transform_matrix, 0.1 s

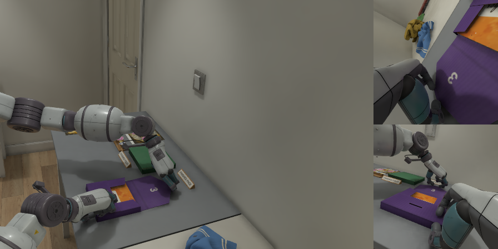R 633 -71 18, 24 41 -88, 96 5 29, 9, tips 24 38 133, 26 79 135, 9 54 93. L 925 7 10, 44 -2 -90, 1 100 -2, 15, tips 24 -33 133, 26 -83 135, 8 -54 88. Base. Camera 462 -886 713, 45 80 -40, 89 -45 9
right matrix: -0.165 0.956 0.244 0.633 0.911 0.053 0.409 -0.071 0.378 0.290 -0.879 0.018; gripper: 0.009; thumb: 0.024 0.038 0.133; index: 0.026 0.079 0.135; middle: 0.009 0.054 0.093
left matrix: -0.899 0.008 0.438 0.925 -0.002 1.000 -0.022 0.007 -0.438 -0.020 -0.899 0.010; gripper: 0.015; thumb: 0.024 -0.033 0.133; index: 0.026 -0.083 0.135; middle: 0.008 -0.054 0.088
base: 0.000 0.000 0.000

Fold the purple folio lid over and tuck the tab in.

right matrix: -0.162 0.957 0.241 0.634 0.912 0.052 0.407 -0.071 0.377 0.286 -0.881 0.014; gripper: 0.010; index: 0.025 0.080 0.137; middle: 0.009 0.055 0.093
left matrix: -0.865 0.015 0.502 0.922 0.002 1.000 -0.027 0.007 -0.502 -0.022 -0.865 0.031; gripper: 0.011; thumb: 0.024 -0.034 0.132; index: 0.026 -0.080 0.134; middle: 0.008 -0.054 0.084
